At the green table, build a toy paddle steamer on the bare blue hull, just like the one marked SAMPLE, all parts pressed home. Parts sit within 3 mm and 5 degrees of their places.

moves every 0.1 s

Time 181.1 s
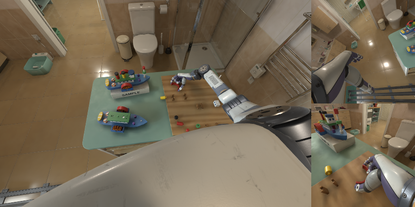C560 R535672385454582465440500580044t515506624i515586625m506544574r490540566l479539559e586611307 L356545249500600500540500408096t515512623i521394624m504394625r487393622l472396602e373557173 E477560

Rt500512500i500488500m500500497r500500498l500500498
Rt501520499i501481499r500500497l501500497
Rt501521498i501480498m500500497
Rt501522498i502479498m500500497r500500497l501501497
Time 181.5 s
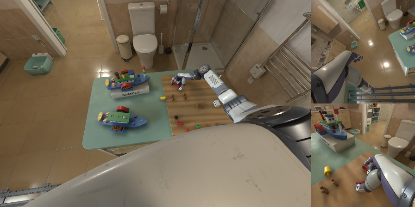C560 R535672385454582465440500580042t515507625i515585625m506544572r490540564l479539557e586611307 L356545249500600500540500408096t515512623i521394624m504394625r487393622l472396602e373557173 E477560

R500497500m500500497r500500497
R500491500m500500497l500500498
R499481500501500499500m500500497r500500497l500500498
R498472498502498497500
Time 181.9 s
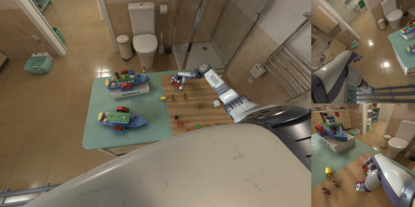C560 R534668385454582465440500580042t515508625i515585625m506544568r490540560l479540554e587610307 L356545249500600500540500408096t515512623i521394624m504394625r487393622l472396602e373557173 E477560

R493463494503496495500m500500497r500501497l500501498
R484457486505494493500
R473456477507493491500m500500497l500501498
R464462469509491490500m500501498r500501499
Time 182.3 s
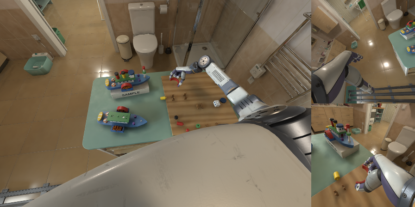C560 R529653381464588468435500576042t515508625i515585625m506544565r490541558l478541552e596606304 L356545249500600500540500408096t515512623i521394624m504394625r487393622l472396602e373557173 E477560

R458471464511490489500
R454479460512489488500
R454486460513489488500m500501499r499501499l500501500
R455491460513489489500
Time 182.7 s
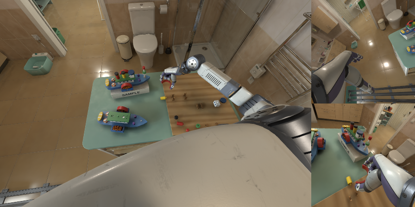C560 R516645369480595478426501567042t515508625i515585625m506545563r490541557l478541551e599604304 L356545249500600500540500408096t515512623i521394624m504394625r487393622l472396602e373557173 E477560

R456495461514489490500
R457497462514489490500
R458499463515489490500
R459500464515489490500
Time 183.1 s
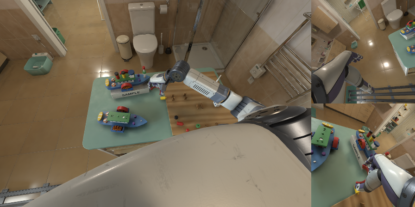C560 R500643354496600495417500556043t515508625i515585625m506545563r490542556l478542551e592609305 L356545249500600500540500408096t515512623i521394624m504394625r487393622l472396602e373557173 E477560

R458500463516488491500
R459500463516488491500
R459500462517489492500
R459500461517489492500
